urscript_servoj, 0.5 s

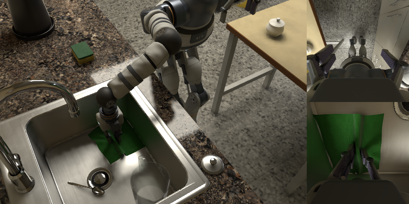R joints 136 14 -66 87 63 -63 -90, 328 -563 20, 0 0 -100, 0 -100 0, 20. L joints 160 10 97 85 -43 -106 85, 282 -6 343, 0 0 -100, 0 -100 0, 120. Torso joints 375. Camera 950 -754 960, -56 33 -76, 50 86 1
servoj([2.3744, 0.2481, -1.1459, 1.5222, 1.1046, -1.1071, -1.5709]) # right
rq_move(212) # right
servoj([2.7989, 0.1759, 1.6923, 1.4781, -0.7506, -1.8500, 1.4778]) # left
rq_move(0) # left
set_torso([0.375])

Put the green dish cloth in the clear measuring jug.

servoj([2.3749, 0.2511, -1.1423, 1.5299, 1.1054, -1.0994, -1.5792]) # right
rq_move(243) # right
